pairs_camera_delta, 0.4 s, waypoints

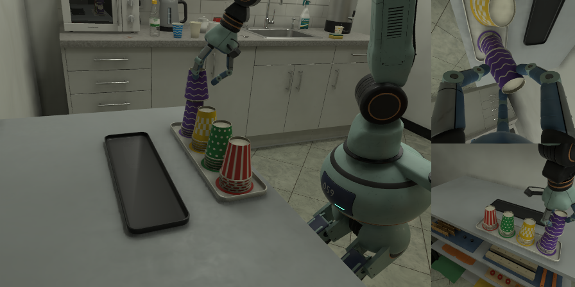R -34 -199 997, -47 77 44, -88 -47 -12, 54, tips 0 -35 146, 30 17 147, -31 17 146. Base. Camera 1306, 7 -89 -44

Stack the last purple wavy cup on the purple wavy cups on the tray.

position x=-5 y=+53 z=+23 rotation rx=-0.3 ry=-0.3 rz=+0.5 grip=-15 thumb thumb_x=+0 thumb_y=+0 thumb_z=+0 index index_x=-5 index_y=-1 index_z=-1 middle middle_x=+4 middle_y=-1 middle_z=-2 | base forward=+0 left=+0 turn_left=+0.0
